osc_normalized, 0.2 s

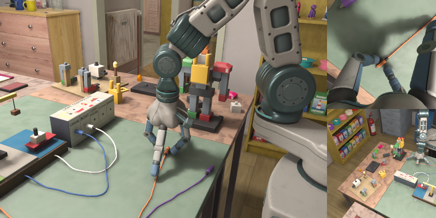R 466 72 18, 4 -9 -100, 93 36 0, 21, tips 0 -20 157, 124 0 138, 0 20 158, -124 0 138. Base. Camera 74 662 460, 52 -75 -41, -81 -58 3

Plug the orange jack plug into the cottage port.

[0.000, 0.000, 0.000, 0.000, 0.000, 0.000, 0.85, 0.000, 0.033, -0.001, 0.000, 0.000, 0.000, 0.000, -0.032, -0.001, 0.000, 0.000, 0.000, 0.000, 0.000, 0.000]
